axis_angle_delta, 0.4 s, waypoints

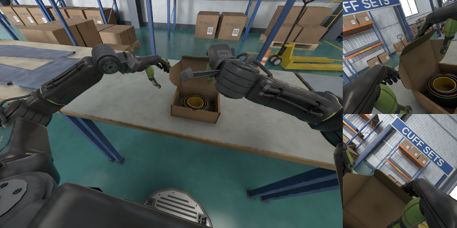R 540 -15 207, 67 5 -74, 73 15 67, 84, tips 15 -4 125, 21 102 125, 4 88 126, -12 90 122, -27 99 105. L 523 161 147, 28 -42 -86, -83 34 -44, 68, tips 15 -5 124, 21 -89 125, 4 -88 125, -12 -88 121, -27 -88 109. Base. Head 14 48. Camera 98 21 412, 65 16 -74, 24 -97 0

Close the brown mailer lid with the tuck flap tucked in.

right position: 0.6 -6.4 2.0; rotation: -0.13 0.67 0.73 16.7; gripper: 6.5; thumb: 0.0 1.4 -0.1; index: 0.0 -1.0 0.0; middle: 0.0 -0.4 0.0; ring: 0.0 -0.5 0.0; little: 0.0 -1.4 0.4
left position: 0.6 -0.3 0.2; gripper: 5.6; thumb: 0.0 -0.6 0.0; index: 0.0 0.5 0.0; middle: 0.0 0.2 0.0; ring: 0.0 0.1 0.0; little: 0.0 0.0 0.0
head: -0.1 0.0
